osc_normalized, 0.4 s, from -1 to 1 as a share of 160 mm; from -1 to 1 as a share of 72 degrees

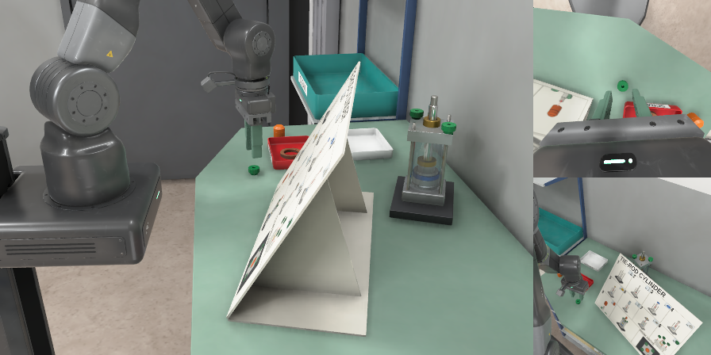R 363 157 61, 0 0 -100, -26 97 0, 36. Base. Camera 373 -956 531, 1 90 -44, 100 -2 -2

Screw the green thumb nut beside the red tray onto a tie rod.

[-0.003, 0.007, -0.241, 0.000, 0.000, 0.000, 0.35, 0.000, 0.000, 0.000]
